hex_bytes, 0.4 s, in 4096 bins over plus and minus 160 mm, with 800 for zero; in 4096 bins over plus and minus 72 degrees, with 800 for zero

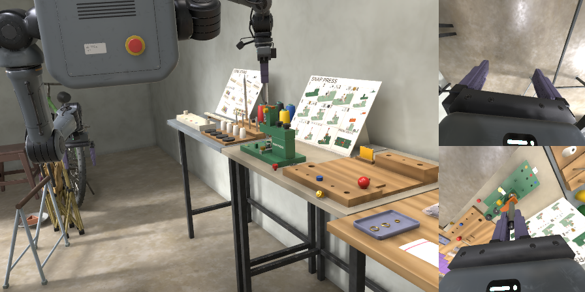R 160 170 1530, -1 100 0, 8 0 100, 15. L -583 446 1513, 0 100 0, -98 0 -19, 94. Base. Camera 1268, -2 26 96, 100 7 0

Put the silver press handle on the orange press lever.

7E07FF83080080080EFEB800800800800800800000800800800
